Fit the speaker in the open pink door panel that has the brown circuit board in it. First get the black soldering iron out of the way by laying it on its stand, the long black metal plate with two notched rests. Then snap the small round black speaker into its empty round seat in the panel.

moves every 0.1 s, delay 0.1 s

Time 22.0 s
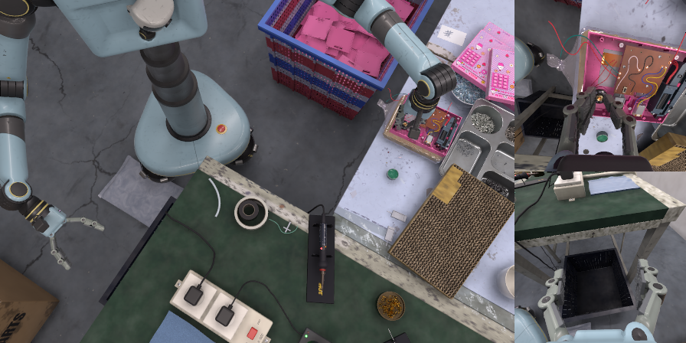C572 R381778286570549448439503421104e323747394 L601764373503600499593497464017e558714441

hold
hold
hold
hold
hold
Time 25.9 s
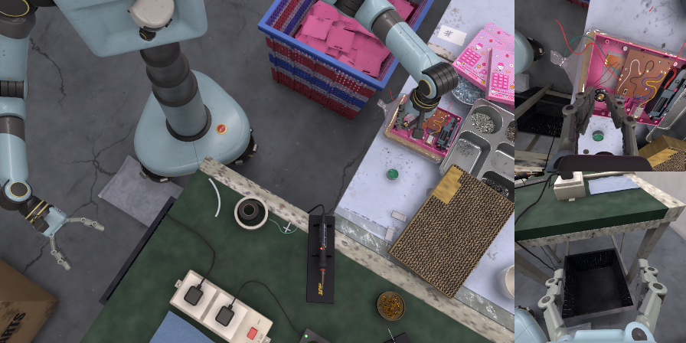C572 R381778286570549448439503421104e323747394 L601763373502600500596498471020e558714441

L499502499
L499502500
L500502501
L500502501
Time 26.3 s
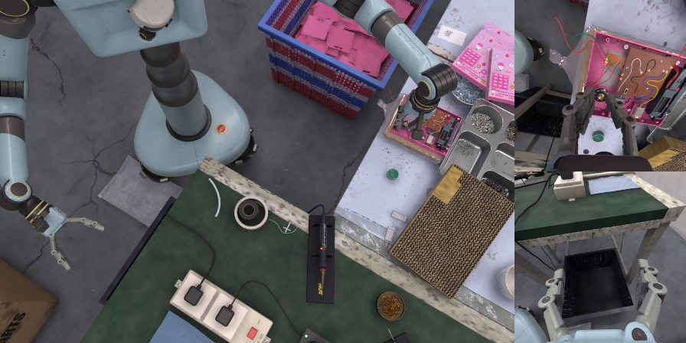C572 R381778286570549448439503421104e323747394 L601764373502600500596498471020e558714441

L500501500
hold
hold
hold
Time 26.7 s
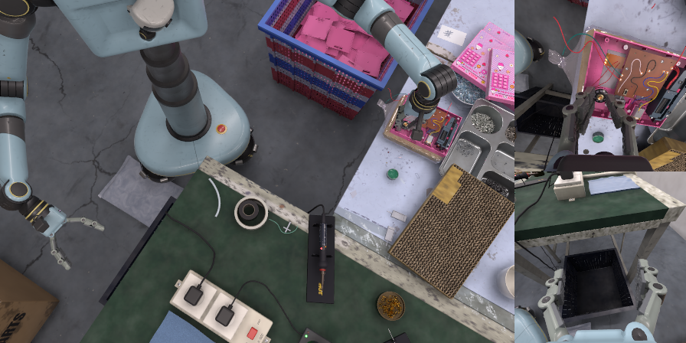C572 R381778286570549448439503421104e323747394 L601764373502600500596498471020e558715441

hold
hold
L500502500
L500504501
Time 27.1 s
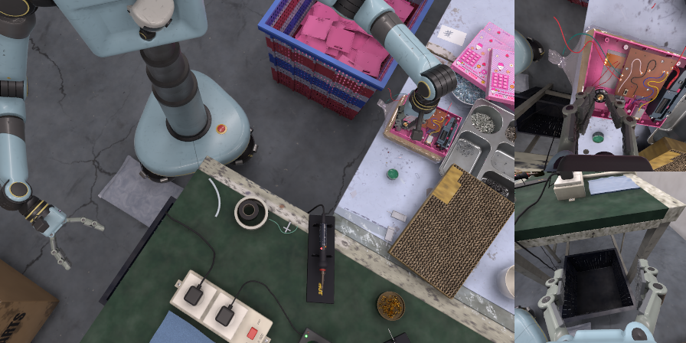C572 R381778286570549448439503421104e323747394 L601764373502600500596498471020e558715441

L500505501
L500507501
L500507500500500500500
hold
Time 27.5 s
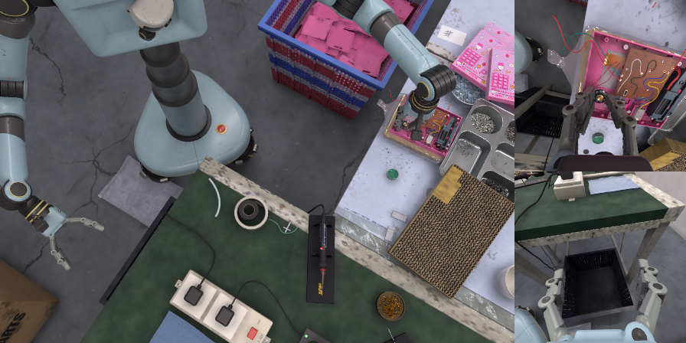C572 R381778286570549448439503421104e323747394 L601765373503600499596497471020e558715441

L500506501500500500497
L500505501500500500508
L500502501500500501490
L500499500500500501510
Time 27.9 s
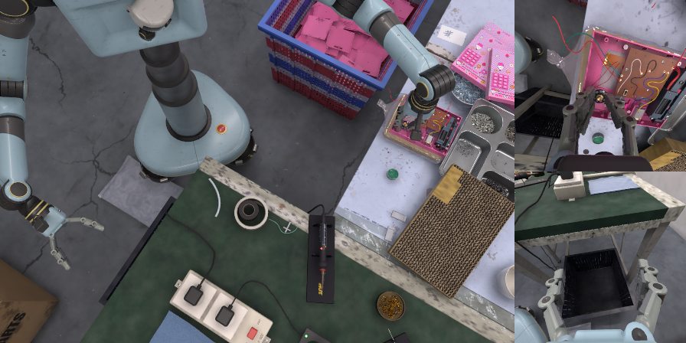C572 R381778286570549448439503421104e323747394 L601765373503600499596497471019e558715441

L500499500
hold
L499499501500500500474
hold
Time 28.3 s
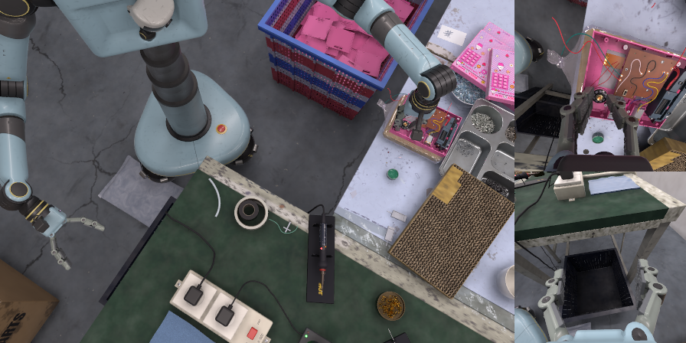C572 R381778286570549448439503421104e323747394 L601765373502600499596497471027e558715441

hold
hold
hold
hold
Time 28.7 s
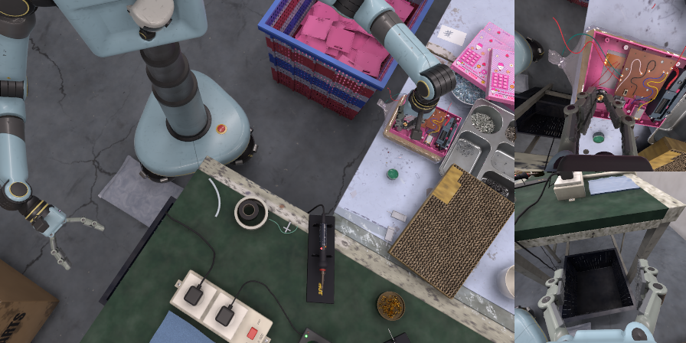C572 R381778286570549448439503421104e323747394 L601765373503600499596497471014e558714441

hold
L501498500
L501496500
L500496500
hold
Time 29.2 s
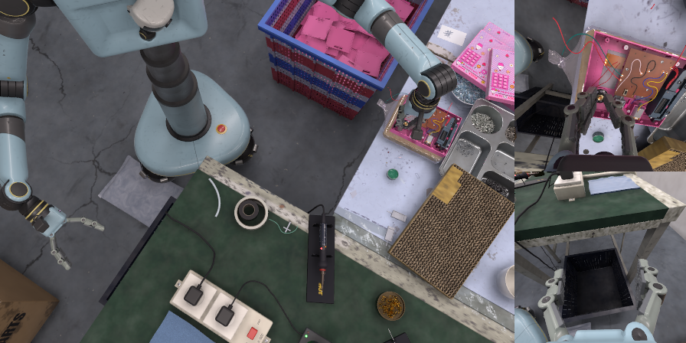C572 R381778286569549448439503421104e323747394 L601764373502600499596498471013e558714441

hold
L500499500
hold
hold
L500501500
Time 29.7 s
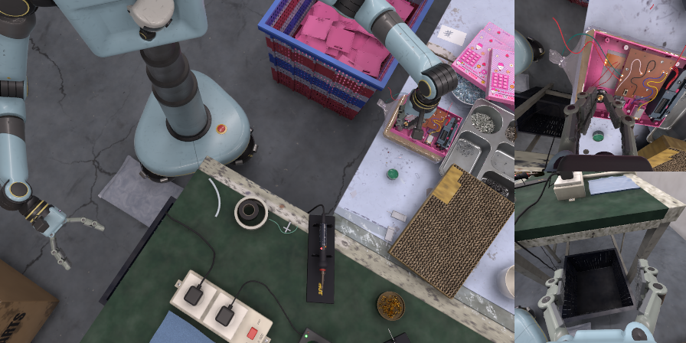C572 R381778286570549448439503421104e323747394 L601763373502600499596498471013e558714441

L500503500
hold
L500500501500500500510
L500500501500500500506
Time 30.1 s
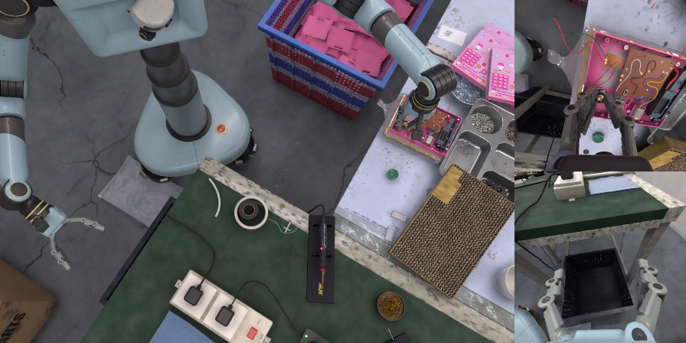C572 R381778286570549448439503421104e323747394 L601764373503600499596497471013e558715441

hold
hold
L500497500
L500490500
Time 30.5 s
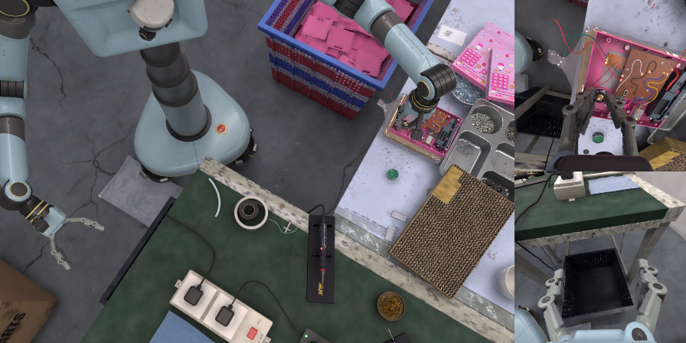C572 R381778286570549448439503421104e323747394 L601765373503600499596497471020e558714441

L499482500
L499475500
L500472500500500500540
L500475500500500500540
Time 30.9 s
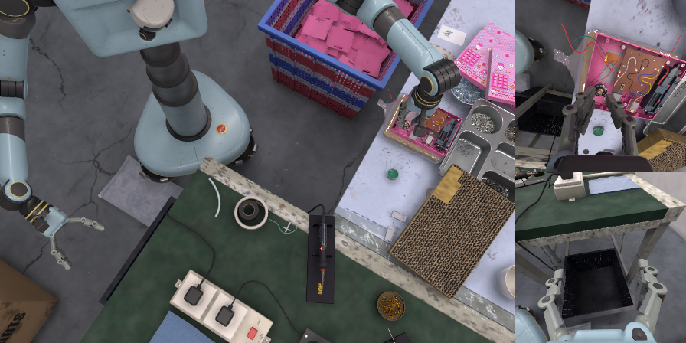C572 R381778286570549448439503421104e323747394 L601756373503600499596497471020e560710442

L500481500500500500540
L500489500500500501540
L500496500500500501540
L500500500500500500540
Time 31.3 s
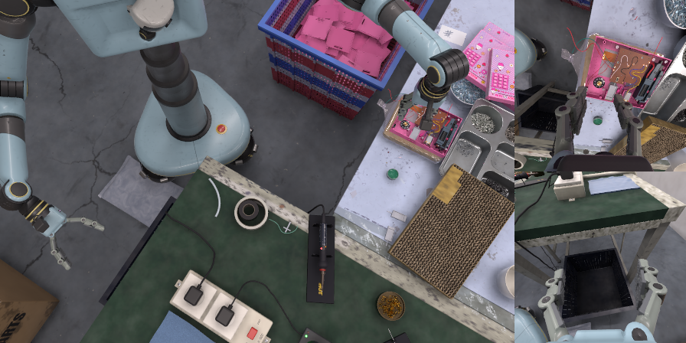C572 R381778286570549448439503421104e323747394 L601749373502600499596497471061e561708441

L499500500500500500536
L499500500
hold
hold
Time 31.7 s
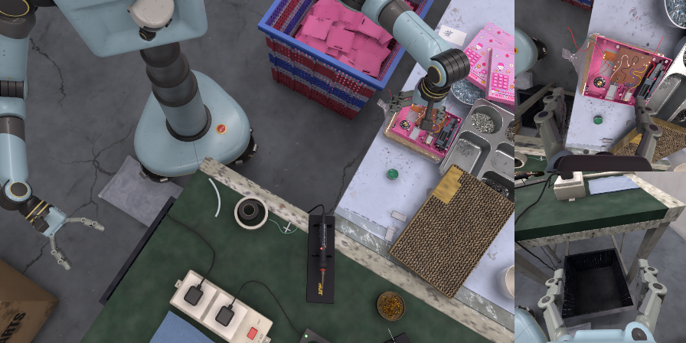C572 R381778286570549448439503421104e323747394 L601749373502600499596498471104e561708441

hold
L501491500499500495500
L502483500499500488500
L502477500499500482500
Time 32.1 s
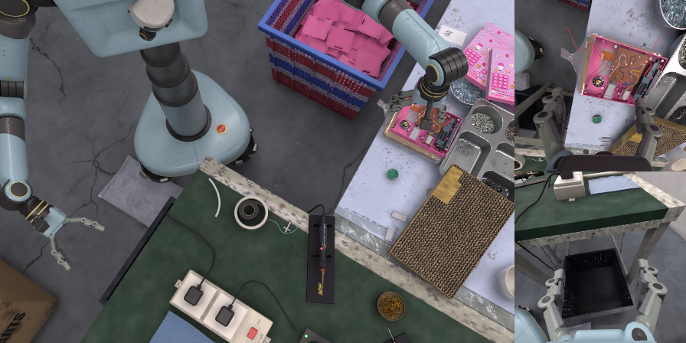C572 R381778286570549448439503421104e323747394 L601747373508600498595492471104e561707442

L502476499498500479500
L503475499497500478500
L503476499498501479500
L501478499498501483500
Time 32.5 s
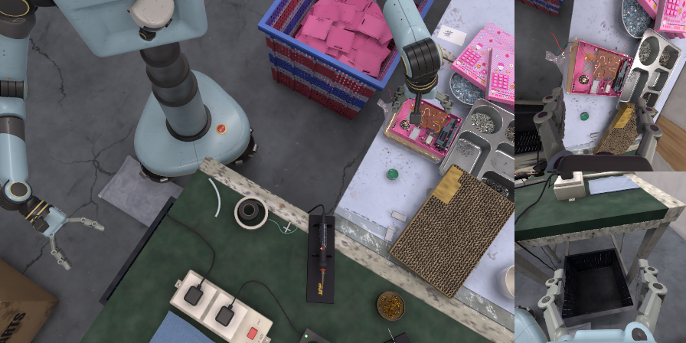C572 R381778286570549448439503421104e323747394 L603737373539592496588462472104e564698451

L500483499499500488500
L500490500499500494500
hold
hold
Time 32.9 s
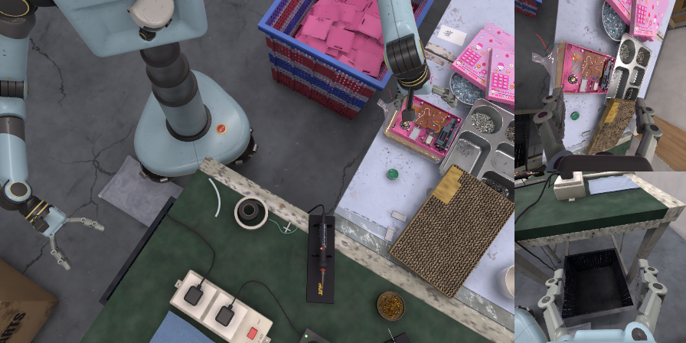C572 R381778286570549448439503421104e323747394 L603731372552585495581448473104e565691454

hold
hold
hold
hold
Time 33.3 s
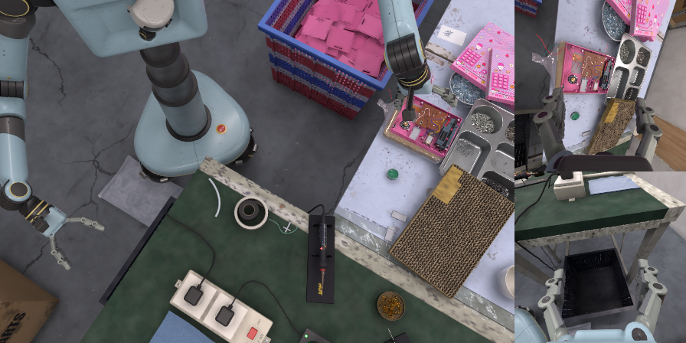C572 R381778286570549448439503421104e323747394 L603731372552585494581449473104e565690455

hold
hold
hold
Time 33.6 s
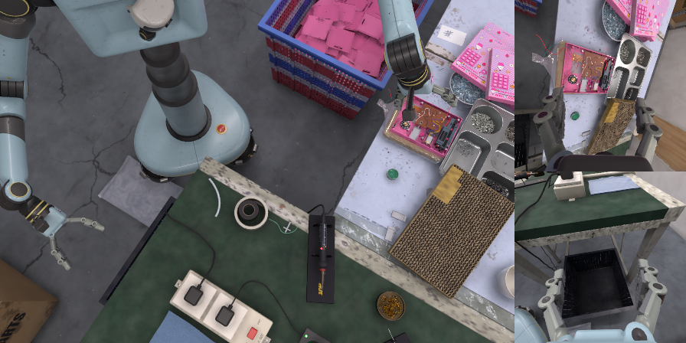C572 R381778286570549448439503421104e323747394 L603731372552585494581449473104e565690455

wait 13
L500499500
done
